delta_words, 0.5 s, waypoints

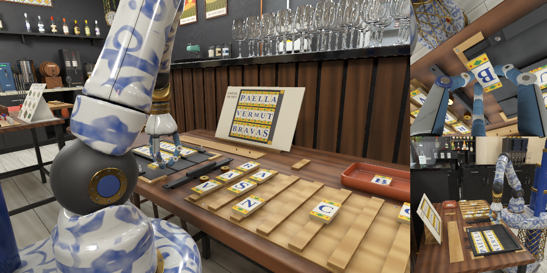R -132 258 711, 1 100 -1, 25 0 97, 32, tips 0 -16 147, 35 19 147, -14 7 147. Base. Camera 291, -1 25 97, 100 4 0

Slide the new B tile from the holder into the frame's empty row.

R left 7 down 11 away 6 tipleft 1 close 15t500502500i488493497m505502499 B500500500
